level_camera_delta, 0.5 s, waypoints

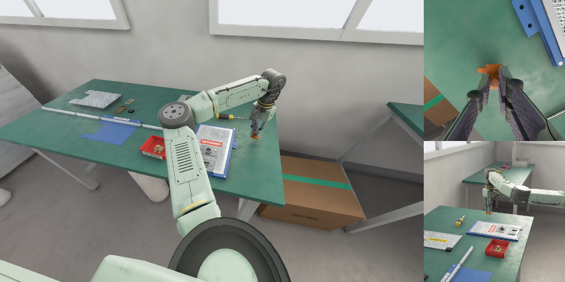R 215 468 501, 0 100 0, -70 0 72, 12. Base. Head 13 47. Camera 530, 0 73 68, 100 0 0

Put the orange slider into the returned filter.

R398470433500547500496 B500500500
